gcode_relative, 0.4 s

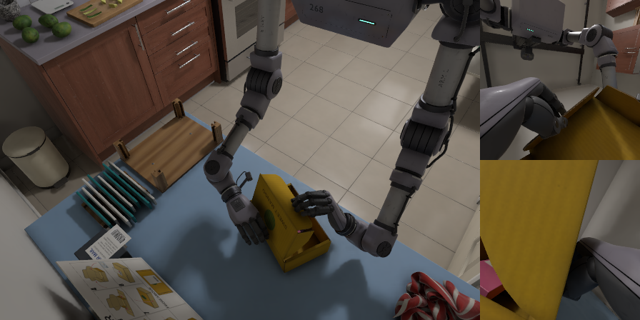R 421 6 64, 15 62 -77, 39 68 62, 12, tips 15 33 125, 22 60 125, 5 60 126, -12 61 121, -31 62 110. L 344 67 191, 63 -78 7, 33 18 -93, 0, tips 16 -39 123, 21 -55 126, 5 -54 125, -11 -49 122, -28 -49 110. Base. Camera 781 255 963, -48 -41 -78, -59 80 -6

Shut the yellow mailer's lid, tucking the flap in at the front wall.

T1 G91 G1 X0.0 Y0.0 Z0.0 A0.0 B0.0 C0.0 S12.9
T2 G91 G1 X-29.7 Y15.1 Z-4.4 A0.5 B1.1 C0.2 S0.0
T2 M100 (thumb) -1.5 3.9 2.4
T2 M100 (index) 0.5 -1.9 1.8
T2 M100 (middle) 0.0 -0.2 0.3
